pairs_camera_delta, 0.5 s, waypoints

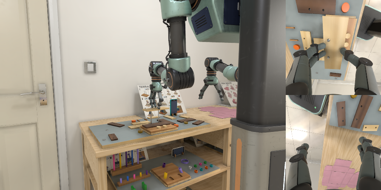R 457 19 1126, 1 99 10, -67 -7 74, 126, tips 0 -75 146, 12 74 147, -12 74 147. L 82 66 1018, 1 99 11, 47 10 -88, 36, tips 0 26 145, 12 -27 146, -12 -27 146. Base. Camera 326, -2 -99 -10

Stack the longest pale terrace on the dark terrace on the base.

R: position x=+0 y=+0 z=+0 | L: position x=+0 y=+36 z=+3 grip=-14 thumb thumb_x=+0 thumb_y=-19 thumb_z=-7 index index_x=+0 index_y=+16 index_z=-5 middle middle_x=+0 middle_y=+16 middle_z=-5 | base forward=+0 left=+0 turn_left=+0.0
